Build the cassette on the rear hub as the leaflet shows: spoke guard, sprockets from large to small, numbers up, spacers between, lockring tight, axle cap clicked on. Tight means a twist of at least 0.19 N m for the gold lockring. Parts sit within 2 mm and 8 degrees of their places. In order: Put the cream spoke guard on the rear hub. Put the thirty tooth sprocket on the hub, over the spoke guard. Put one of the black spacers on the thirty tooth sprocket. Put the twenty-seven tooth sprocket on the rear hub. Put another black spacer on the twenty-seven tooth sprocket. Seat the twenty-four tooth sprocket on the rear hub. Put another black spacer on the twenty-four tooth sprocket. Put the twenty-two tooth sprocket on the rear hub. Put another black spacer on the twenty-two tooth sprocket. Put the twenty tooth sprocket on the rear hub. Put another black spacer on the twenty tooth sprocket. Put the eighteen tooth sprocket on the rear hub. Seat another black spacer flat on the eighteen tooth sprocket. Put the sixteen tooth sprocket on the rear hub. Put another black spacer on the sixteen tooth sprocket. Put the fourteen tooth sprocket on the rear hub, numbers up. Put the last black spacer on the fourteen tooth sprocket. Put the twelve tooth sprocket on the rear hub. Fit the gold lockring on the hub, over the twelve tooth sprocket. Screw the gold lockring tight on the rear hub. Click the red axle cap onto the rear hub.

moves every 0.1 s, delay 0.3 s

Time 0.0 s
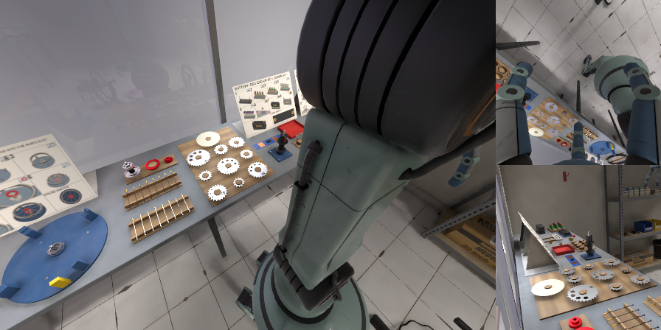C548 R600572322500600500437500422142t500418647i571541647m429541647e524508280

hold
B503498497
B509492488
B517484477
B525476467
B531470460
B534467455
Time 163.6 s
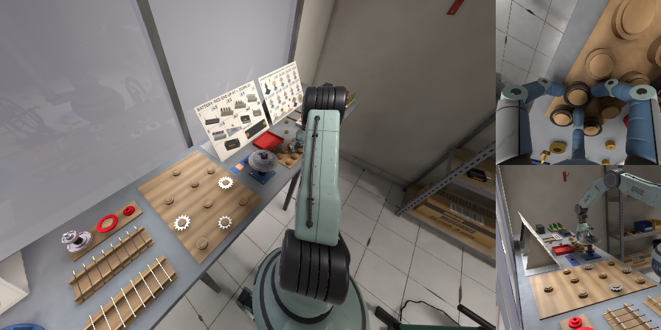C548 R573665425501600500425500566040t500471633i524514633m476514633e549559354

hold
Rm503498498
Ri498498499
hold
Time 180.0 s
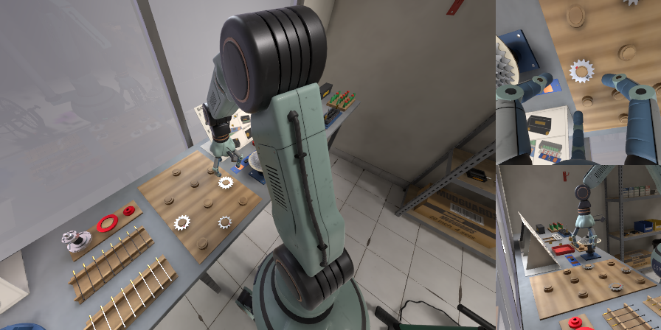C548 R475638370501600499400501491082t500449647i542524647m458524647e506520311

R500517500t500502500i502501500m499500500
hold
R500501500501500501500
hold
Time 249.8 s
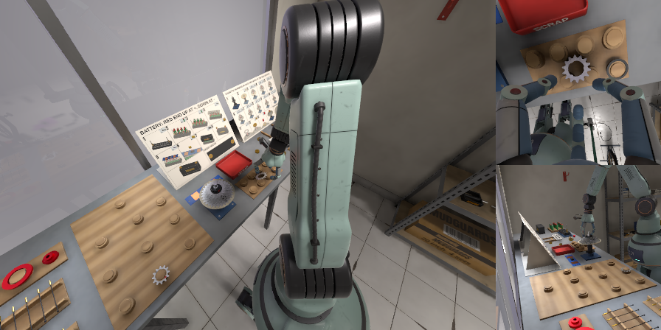C548 R522649373485598514599514502055t500457647i527516647m473515647e524517314

R502503499500529519500t500513500i495497500m505497500
R501504499499528519500t500513500i497498500
R501505499498527520500t500503498i494497498m506496498
R502505499497526520500t500505500i498499500m502499500
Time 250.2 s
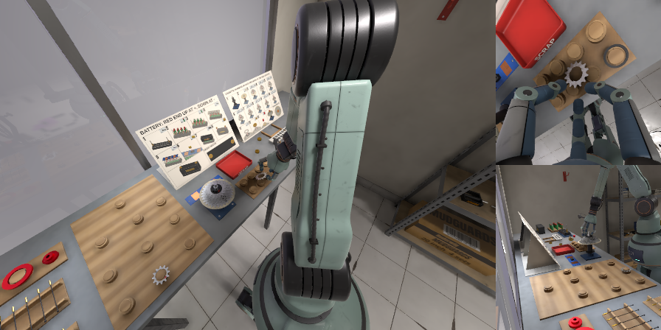C548 R522650373471592526584538461028t500473647i517510647m483510647e527517314

R502506499497525520500t500503498i496498498m504498498
R501506499496523520500t500507498i494496497m506497497
R501506499495521520500t500501500i499500500m501500500
R502507499495520520500t500500501i503502501m497502501
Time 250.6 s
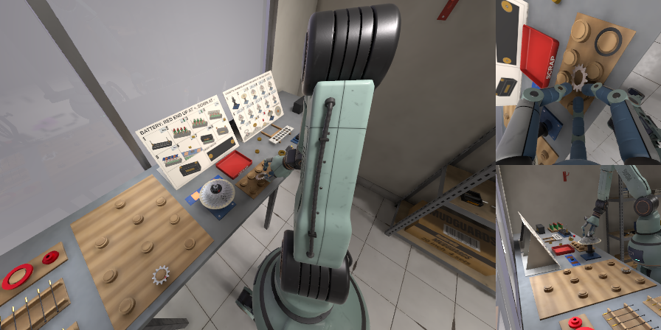C548 R523652373458583537547555431017t500481647i513508646m487507646e532519318

R502507499495518520500
R501506499494516519500
R501506498494514518500
R501507498494513517500
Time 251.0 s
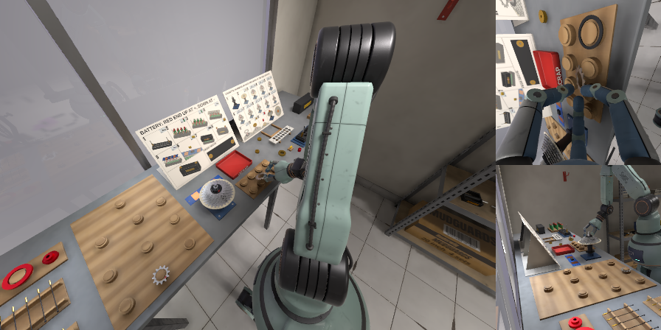C548 R523654373448571547506558419013t500484646i512507646m488507646e539524326

R501506499495512516500
R501505500496510514500
R500503500497505508500
hold
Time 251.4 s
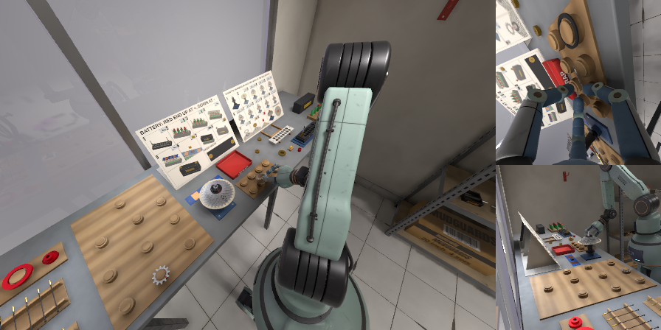C548 R523657372441561553473547416016t500484646i514508646m486508646e546531333

hold
hold
R500501500
R500502500500501501500
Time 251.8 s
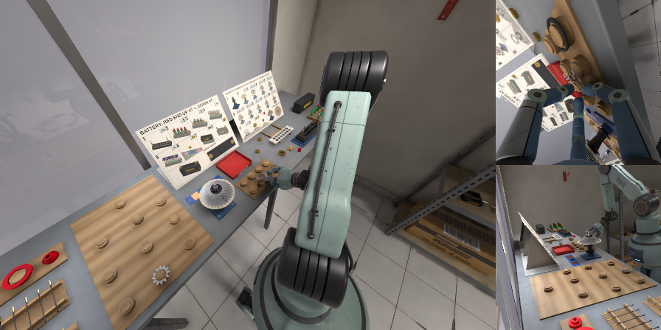C548 R523657372439557555463541417016t500484646i514508646m486508646e550535337

R498504501
R497504502
R496503503
R496502503
R497503503
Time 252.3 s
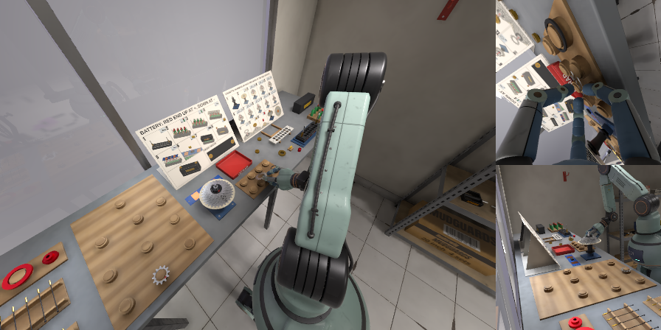C548 R523658373439556556462541417016t500484646i514508646m486508646e550537338

R497503504
R496502504
R496502503
R497502503501500500500
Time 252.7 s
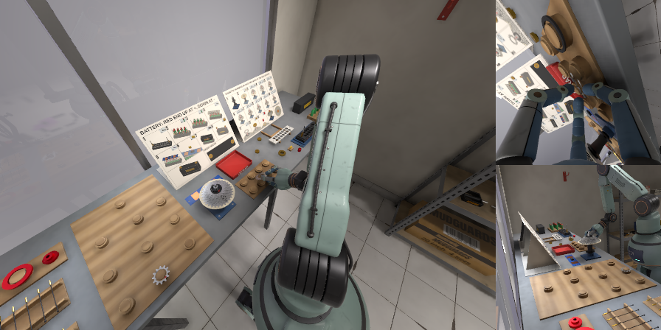C548 R521660374439556555462541417016t500484646i514508646m486508646e549538339

hold
hold
hold
Rt500505500i497498500m503498500
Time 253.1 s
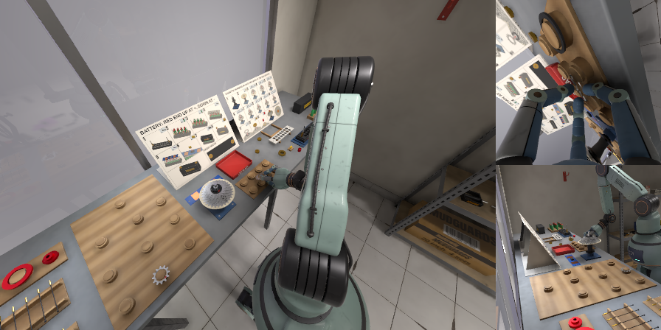C548 R520661375439556556462541417016t500484646i514508646m486508646e548539341

hold
Ri496498500m503498500
Rt500505500i496498500m504497500
Ri496498500
Rt500504500i496497500m504498500
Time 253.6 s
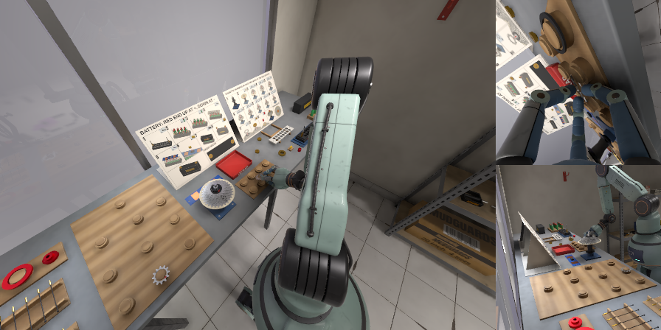C548 R520661375439556556462542417010t500488646i512507646m488507646e548539341

Rt500499500i500499500m504498500
Rt500499500m504498500
Rt500501500i498499499
Rt500505498i493496497m504498497
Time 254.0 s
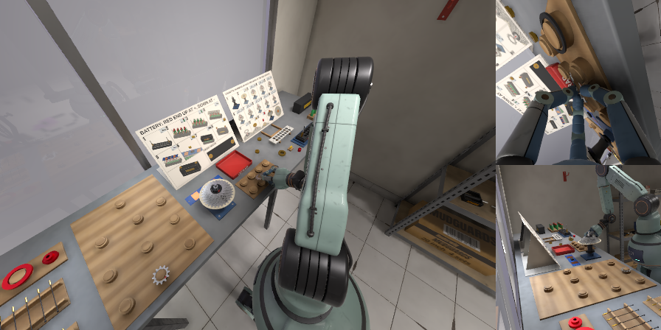C548 R520661375439556556462542417003t500491647i509506647m492505647e547539341

Rt500506497i492495496m505497496
Rt500507497i490495495m507496495
Rt500511494i485492491m512493492
Rt500515492i480489487m517490488
